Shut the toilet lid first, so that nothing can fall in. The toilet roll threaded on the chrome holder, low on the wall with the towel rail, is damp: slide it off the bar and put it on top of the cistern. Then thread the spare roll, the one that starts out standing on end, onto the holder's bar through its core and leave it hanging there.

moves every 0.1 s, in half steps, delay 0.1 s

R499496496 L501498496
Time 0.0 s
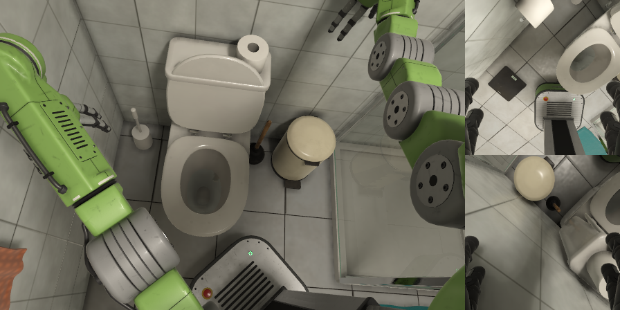C568 R611677428500600500425500434126t518426647i518574647m482574647r482426647e600625352 L433664316500600500575500566126t518574647i518426647m482426647r482574647e479618256

R499500496 L499502496
R499508496e499508502 L499510496e497510503
R500520494e499522502 L499522496e497522503
R499530496e499532502 L501530498e499534504
R499538496e499538502 L501540498e499542504
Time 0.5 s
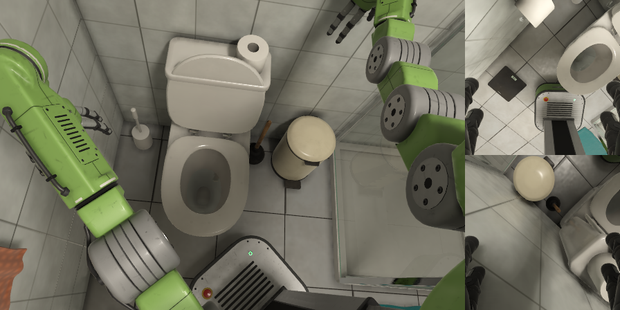C568 R611681428500600500425500434126t518426647i518574647m482574647r482426647e600629352 L433668315500600500575500566126t518574647i518426647m482426647r482574647e479622256

R499548496e497544501 L501550496e499548504
R499554496e498546499 L499558496e499554502
R499548496e498542499 L499552496e499550504
R499542496e497540501 L501542496e499544504
R499538496e499540502 L501540496e499542504
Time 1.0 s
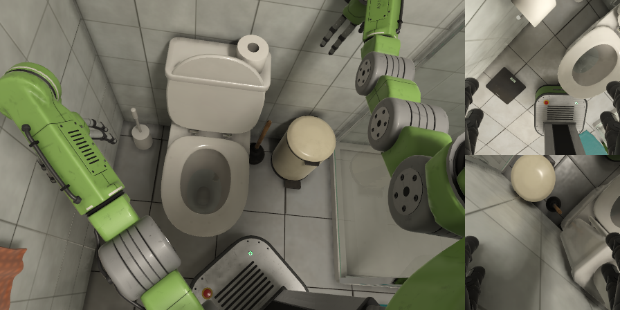C568 R611694428500600500425500434126t518426647i518574647m482574647r482426647e600639352 L433681315500600500575500566126t518574647i518426647m482426647r482574647e479633255

R499540496e499540502 L501542496e499542504
R499542496e499540502 L499542497e497542503
R499538496e499538502 L499540497e497542503
R499538496e499538502 L501540498e499542504
R501538496e499538502 L501542496e499542502
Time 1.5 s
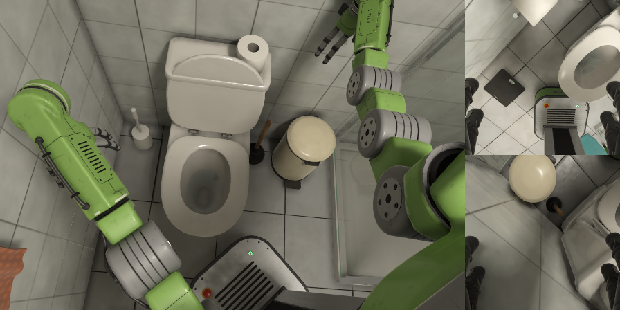C568 R610706428500600500425500434126t518426647i518574647m482574647r482426647e600653352 L433693316500600500575500566126t518574647i518426647m482426647r482574647e479647256

R501540496e499540502 L501542496e499544502
R499538496e499540502 L499540496e497544503
R499540496e498540499 L499542497e497542503
R500540494e498540499 L499540497e499540504
R499538496e500538500 L501538496e499540502
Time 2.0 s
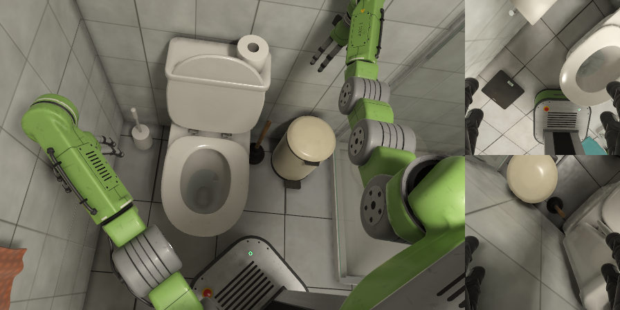C568 R611717428500600500425500434126t518426647i518574647m482574647r482426647e600662352 L433704315500600500575500566126t518574647i518426647m482426647r482574647e479656256

R499538496e499538502 L501540496e499542502
R499538496e499538502 L501542496e499542504
R499534496e499538502 L501536498e499538504
R499526496e499534502 L501526498e497532503
R499516496e499522502 L499516496e497520503
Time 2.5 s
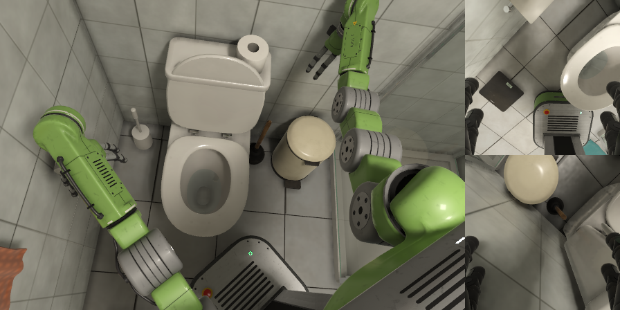C568 R611727428500600500425500434126t518426647i518574647m482574647r482426647e600673352 L433714315500600500575500566126t518574647i518426647m482426647r482574647e479667256

L499506496
hold
hold
hold
hold
R481494494508496496500t500503500i500497500m500497500r500503500 L502514482503494499500
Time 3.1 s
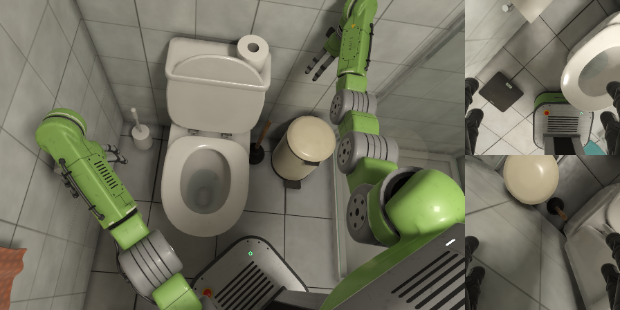C568 R611728428500600500425500434126t518426647i518574647m482574647r482426647e600677352 L433715315500600500575500566126t518574647i518426647m482426647r482574647e479669256

R460486486515492493500t500509500i500491500m500491500r500509500 L506532464503490497500
R440478473520486490500t500512500i500489500m500489500r500512500 L508552446504484493500
R428468465524484487500t500510500i500489500m500489500r500511500 L511564436506480489500
R416464456524480485500t500507500i500489500m500489500r500511500 L514574429506478487500
R409460452524478485500t500505500i500489500m500489500r500511500 L513576426508476488500
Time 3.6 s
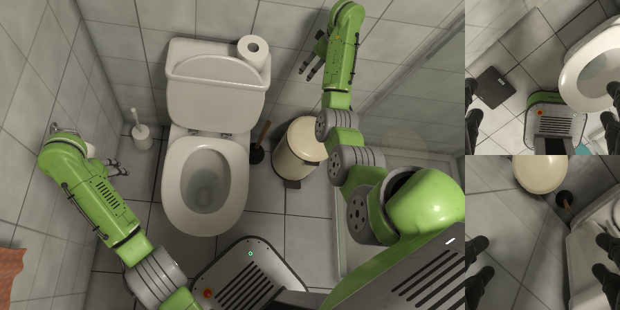C568 R599724425506599514431515429107t518438647i518562647m482562647r482439647e592692344 L435725306504600503567495574126t518574647i518426647m482426647r482574647e482679247

R406460453522478486500t500505500i500489500m500489500r500511500 L513574424506476487500
R405460457519478488500t500506500i500489500m500489500r500511500 L515572420507476486500
R404460461517478489500t500507500i500489500m500489500r500511500 L511570417508476484500
R400460464515480488500t500508500i500490500m500490500r500510500 L511568413508478482500
R398462471514480490500t500509500i500496500m500496500r500504500 L509564412508478482500
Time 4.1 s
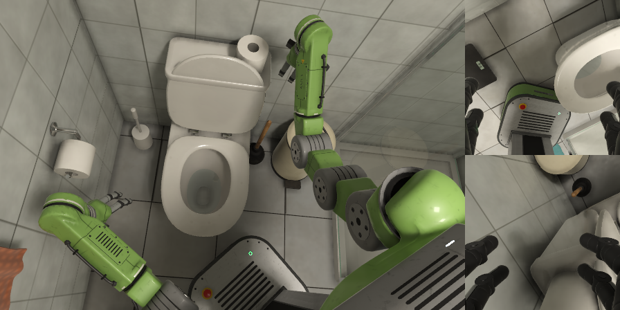C568 R575714414513592536449538422081t518448647i518545647m482545647r482455647e578703332 L438745286515598513548481586126t518574647i518426647m482426647r482574647e489694230

R395466479511478493500t500509500i500496500m500496500r500504500 L509560412507478479500
R396472488508478494500t500509500 L509556418506480481500
R395474498506478496500t500505499i500486498m500486498r500514498 L510552427506482481500
R394480506503478499500t500501500i500499500m500499500r500501500 L509540444505486485500
R394484512502476501500t500501500i500502500m500502500 L507528460502490488500
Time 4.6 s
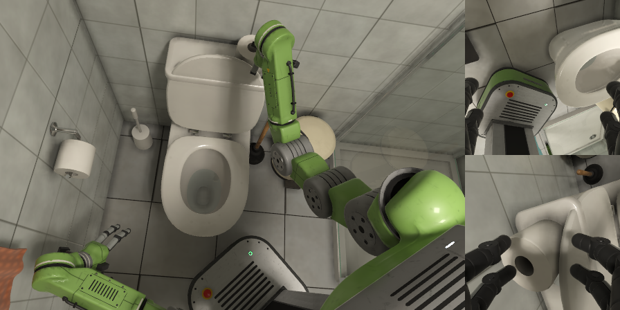C568 R544705411511587548470549418056t518461647i518533646m482533646r482467646e562700329 L441761263530592525525467591126t518574647i518426647m482426647r482574647e494702218

R396492519501476503500 L503514478
R400500525501476504500r500497500 L503504492
R416516524498478506500
R438534519497482508500
R466550507500488506500
